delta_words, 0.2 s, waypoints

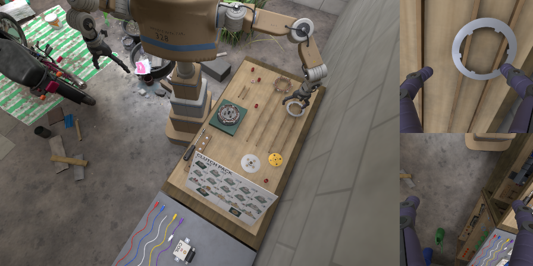R -424 687 611, 0 100 0, 98 0 -19, 126, tips 0 -74 146, 0 74 147. L 528 1050 613, -1 100 0, 96 1 -28, 95, tips 0 56 146, 0 -55 146. Base. Camera 1961, -4 92 39, 100 4 0

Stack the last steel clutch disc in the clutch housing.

R right 0 tipaway 0 L right 27 down 5 away 2 ccw 2 close 1t500500500i500500500 B500500500
